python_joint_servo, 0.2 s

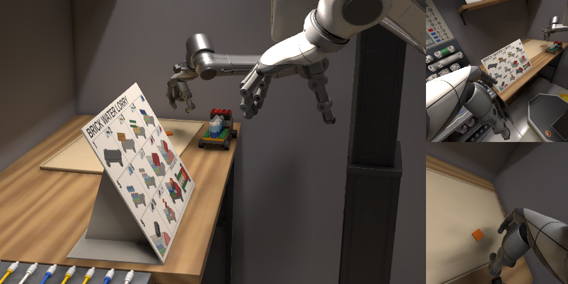R joints 0 37 -28 114 -3 -86 71, 498 -388 91, -7 -6 -100, 79 -61 -2, 34, tips 14 16 124, 16 85 126, 6 47 80, -11 43 71. L joints -56 20 83 136 117 -103 -27, 30 500 345, -7 -33 -94, -98 19 0, 104, tips 9 10 133, 25 -112 135, 6 -113 135, -11 -113 131. Torso joints 873. Base. Camera -87 1430 578, 24 -92 -30, -97 -26 2
right.servo_j([-0.003, 0.654, -0.481, 1.985, -0.054, -1.508, 1.244])
right.gripper.move(0.034)
right.move_thumb(0.014, 0.016, 0.124)
right.move_index(0.016, 0.085, 0.126)
right.move_middle(0.006, 0.047, 0.080)
right.move_ring(-0.011, 0.043, 0.071)
left.servo_j([-0.985, 0.343, 1.454, 2.367, 2.045, -1.805, -0.469])
left.gripper.move(0.104)
left.move_thumb(0.009, 0.010, 0.133)
left.move_index(0.025, -0.112, 0.135)
left.move_middle(0.006, -0.113, 0.135)
left.move_ring(-0.011, -0.113, 0.131)
torso.move(0.873)
base.move(0.000, 0.000, 0.000)

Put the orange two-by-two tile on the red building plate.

right.servo_j([0.118, 0.531, -0.500, 1.767, -0.131, -1.606, 1.383])
right.gripper.move(0.033)
right.move_thumb(0.014, 0.017, 0.124)
right.move_index(0.017, 0.085, 0.125)
left.servo_j([-0.986, 0.343, 1.455, 2.366, 2.048, -1.806, -0.469])
